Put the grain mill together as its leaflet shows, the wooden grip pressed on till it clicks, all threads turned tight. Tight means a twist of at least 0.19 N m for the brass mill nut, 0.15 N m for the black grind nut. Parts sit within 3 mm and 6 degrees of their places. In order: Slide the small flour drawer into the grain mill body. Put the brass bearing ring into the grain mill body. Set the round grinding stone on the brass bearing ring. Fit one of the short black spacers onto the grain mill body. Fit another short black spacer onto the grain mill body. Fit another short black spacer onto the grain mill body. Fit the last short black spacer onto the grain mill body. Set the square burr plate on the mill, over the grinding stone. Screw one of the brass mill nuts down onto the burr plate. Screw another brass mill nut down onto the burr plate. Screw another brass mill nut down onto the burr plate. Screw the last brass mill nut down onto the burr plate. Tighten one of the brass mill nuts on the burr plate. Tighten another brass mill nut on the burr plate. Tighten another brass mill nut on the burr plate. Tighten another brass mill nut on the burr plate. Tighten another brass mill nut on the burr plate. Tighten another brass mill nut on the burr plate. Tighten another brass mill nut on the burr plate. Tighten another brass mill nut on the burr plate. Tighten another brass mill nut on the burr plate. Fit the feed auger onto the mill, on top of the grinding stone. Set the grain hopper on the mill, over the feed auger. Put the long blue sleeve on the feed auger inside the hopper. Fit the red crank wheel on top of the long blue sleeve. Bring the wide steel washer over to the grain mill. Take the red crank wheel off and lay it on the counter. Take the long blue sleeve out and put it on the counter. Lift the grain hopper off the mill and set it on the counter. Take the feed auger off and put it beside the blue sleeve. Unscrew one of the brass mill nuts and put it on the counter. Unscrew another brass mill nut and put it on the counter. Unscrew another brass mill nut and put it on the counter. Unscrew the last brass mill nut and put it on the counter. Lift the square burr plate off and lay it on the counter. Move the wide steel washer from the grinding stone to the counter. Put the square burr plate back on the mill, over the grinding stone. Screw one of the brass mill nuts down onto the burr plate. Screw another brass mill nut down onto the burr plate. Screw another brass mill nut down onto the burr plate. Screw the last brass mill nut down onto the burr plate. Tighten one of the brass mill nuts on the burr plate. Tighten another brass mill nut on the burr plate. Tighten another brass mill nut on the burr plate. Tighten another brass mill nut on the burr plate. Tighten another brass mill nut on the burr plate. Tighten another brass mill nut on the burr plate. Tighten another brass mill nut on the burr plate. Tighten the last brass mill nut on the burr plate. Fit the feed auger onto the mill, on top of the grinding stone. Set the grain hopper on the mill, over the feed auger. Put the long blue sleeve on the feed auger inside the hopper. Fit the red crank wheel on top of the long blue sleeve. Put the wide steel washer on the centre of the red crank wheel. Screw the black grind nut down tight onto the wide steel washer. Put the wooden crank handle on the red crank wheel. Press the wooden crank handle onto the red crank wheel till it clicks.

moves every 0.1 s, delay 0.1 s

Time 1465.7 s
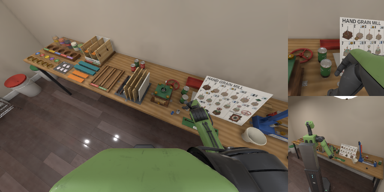C558 R580662329475591534580500560024t515520625i515574626m506544574r490540566e587624224 E500558

R501541499500495500500
R500531500500497500500
R500517500500498500500
hold
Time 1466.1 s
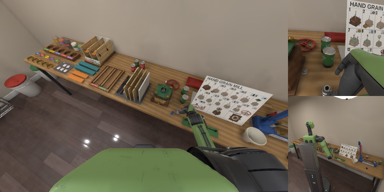C558 R580679328472591531575500566029t515516625i515577626m506544574r490540566e582627223 E500558

hold
hold
hold
R495511507500498500500
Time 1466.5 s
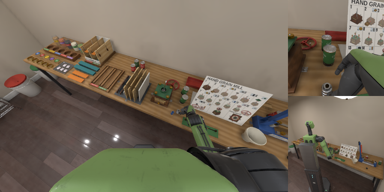C558 R580680328472591531575500567029t515516625i515577626m506544574r490540566e581627223 E500558

R491522512500497500500
R492526510500497500500
R496521504500498500500
R499512500
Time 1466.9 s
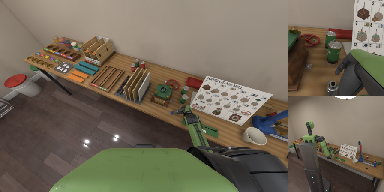C558 R577689331471591530572500569029t515516625i515577626m506544574r490540566e575630227 E500558

R500504499
hold
R500500500
Rt500506500i500494500
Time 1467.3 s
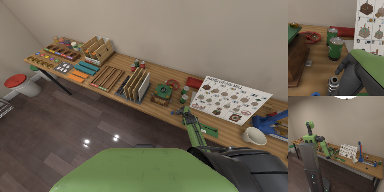C558 R577691332470591530572500570029t515516625i515577626m506544574r490540566e575630227 E500558

Rt500507500i500493500
Ri500493500
Rt500505500i500492500
Rt500505500i500493500
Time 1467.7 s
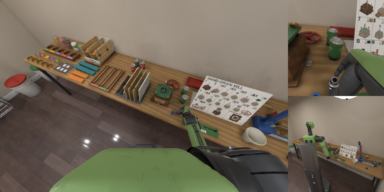C558 R577691331470591530572500570020t515522625i515571626m506544574r490540566e575630227 E500558

Rt500505500i500492500
Rt500503499i500495498
Rt501507498i501491497m500500498r500500498
Rt501512497i502488496m500500497r500500497
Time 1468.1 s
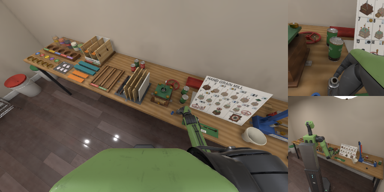C558 R577691332470591530572500570016t515524625i515566627m506544574r490540566e575630227 E500558

Rt501513497r500500497
Rt501513497i502488497m500500497r500500497
Rm500500497r500500497
Rm500500497r500500497
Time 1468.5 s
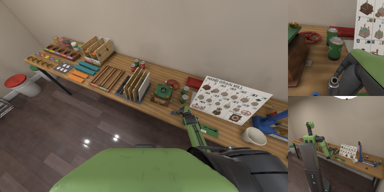C558 R577691331470591530572500570015t515525624i516565626m506544570r490540562e575630227 E500558

hold
Rm500500497r500501497
R500497500
R500485500500501500500
R500470500500502500500m500500497r500501498
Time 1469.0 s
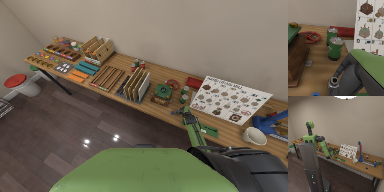C558 R577690332470591530572500570015t515525624i516565626m506544567r490541558e575630227 E500558

R500456501500504500500
R499448504500505500500
R494449513500504500500m500501498r500501499
R489454523500502499500
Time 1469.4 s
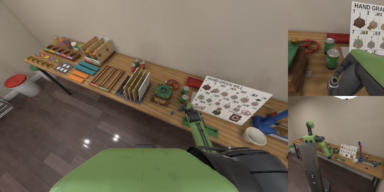C558 R577674332472591532575500566015t515525624i516565626m506544564r490542556e580628226 E500558

R483460533
R479465539500498500500
R476467540500496500500
R476466538500494500500
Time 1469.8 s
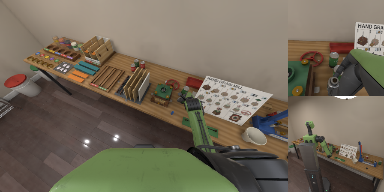C558 R571656345473591532576500565015t515525624i516565626m506545562r490543556e575631241 E500558

R475463535500493500500
R474462532500493501500
R473461529500493501500
R472459526500492500500
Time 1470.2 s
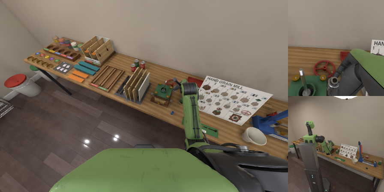C558 R559640361469591528569501573015t515525624i516565626m506545562r490543556e561630265 E500558

R472459523501491500500
R474463520501491500500
R481480514501493500500
R487497508500496500500
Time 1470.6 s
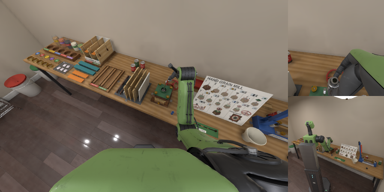C558 R549625369466591525560500580015t515525624i516565626m506545562r490543556e555625277 E500558

R494505502500498501500
R498502500
hold
hold
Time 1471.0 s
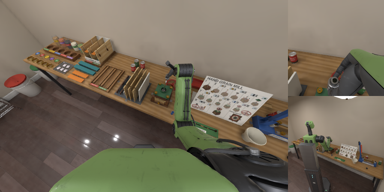C558 R546625371465591524557500582015t515525624i516565626m506545562r490543556e552625279 E500558

R500504500
R501509499
R501511499
R501510499
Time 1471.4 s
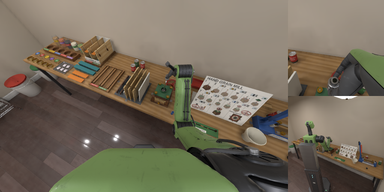C558 R546627371465591524557500582015t515525624i516565626m506545562r490543556e552625278 E500558

R500509500
R500509500
hold
hold
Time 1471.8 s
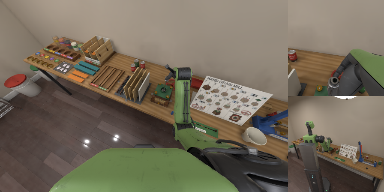C558 R546631371465590524557500582015t515525624i516565626m506545562r490543556e552626276 E500558

R500499500
hold
R500501500
R500510500
R500520500
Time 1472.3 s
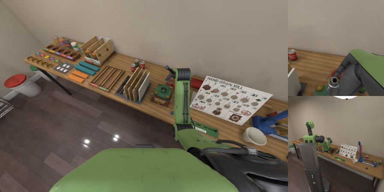C558 R546633371465590524557500582015t515525624i516565626m506545562r490543556e552627275 E500558

R500527500500499500500
R500531500
R500533500
R500532500500499500500
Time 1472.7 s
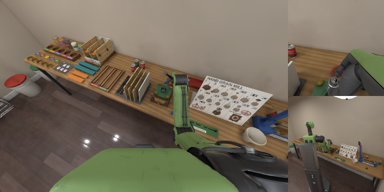C558 R546644371465591524557500582015t515525624i516565626m506545562r490543556e552629271 E500558

R500531500
R500530500
R500525500
R500518500
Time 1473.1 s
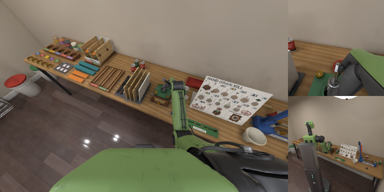C558 R546657371465591523556500583015t515525624i516565626m506545562r490543556e552630267 E500558

R500509500
R500503500
hold
hold
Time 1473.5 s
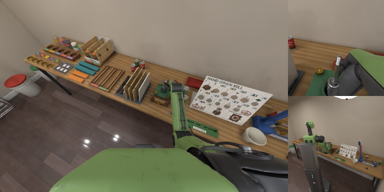C558 R546661372465590524556500583015t515525624i516565626m506545562r490543556e551630266 E500558

R500499500t500506499i500494499
R500498500t501500500i500499500
R500497500t500498500i500501500
R500495500t500497500i501502500
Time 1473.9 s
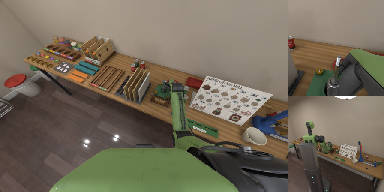C558 R546660372465591524556500583017t515523624i515566626m506545562r490543556e551630266 E500558

R500487500t500497500i501504500
R500477500t500493500i500509500m500499503r500499502
R500467500t500496500m500499506r500499505
R500460500i499505499r500499506
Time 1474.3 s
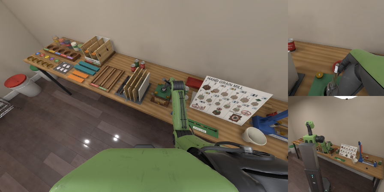C558 R546651372465591524556500583026t515518624i516574626m506544565r490542558e552630268 E500558

R499456500500501500500m500500506r500499506
R499456500m500500506r500499505
R499459500r500499504
R500465500m500500503
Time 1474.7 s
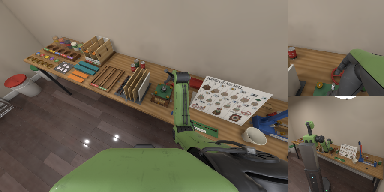C558 R546633372465591524557500582027t515518624i515576625m506544573r490540565e552627275 E500558

R500480500
R500493500
hold
hold
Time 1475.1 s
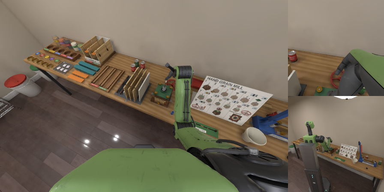C558 R546628371465591524557500582027t515518624i515576625m506544574r490540566e552626277 E500558

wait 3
R499501501
hold
R500500500
hold
hold
Rt500498500i500503500m500500501
